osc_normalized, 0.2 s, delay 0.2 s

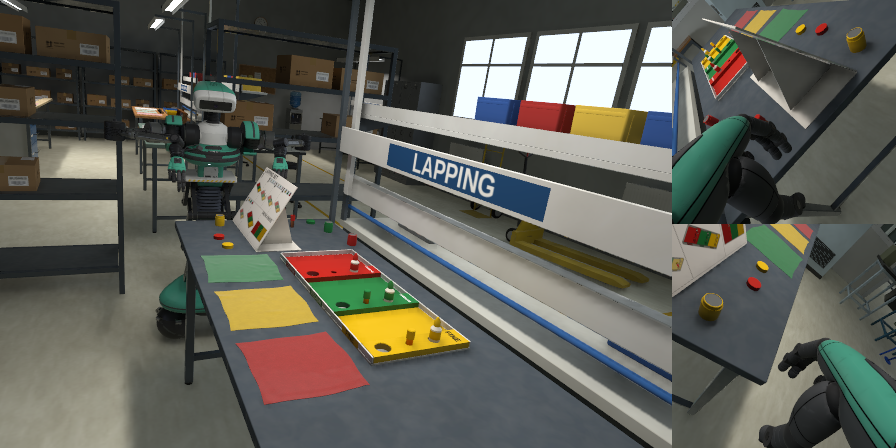R 473 -198 991, 0 1 -100, 100 -5 0, 66, tips 15 7 124, 24 87 126, 6 88 126, -10 40 66, -21 39 59. L 424 265 1005, -1 0 -100, -97 23 1, 48, tips 15 -15 125, 24 -79 126, 6 -78 125, -10 -40 66, -22 -39 60. Base. Camera 2667 -384 1491, -88 39 -27, 38 92 11

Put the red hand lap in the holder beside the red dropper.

[0.120, 0.123, -0.020, -0.002, 0.004, 0.062, -0.39, 0.000, 0.000, 0.000, 0.000, 0.000, 0.000, 0.000, 0.000, 0.000, 0.000, 0.000, 0.000, 0.000, 0.000, 0.000, 0.159, 0.111, -0.057, -0.005, -0.008, -0.114, 0.03, 0.000, 0.010, -0.001, 0.000, 0.000, 0.000, 0.000, 0.000, 0.000, 0.006, 0.000, 0.005, 0.000, 0.000, 0.000, 0.000, 0.000, 0.000]
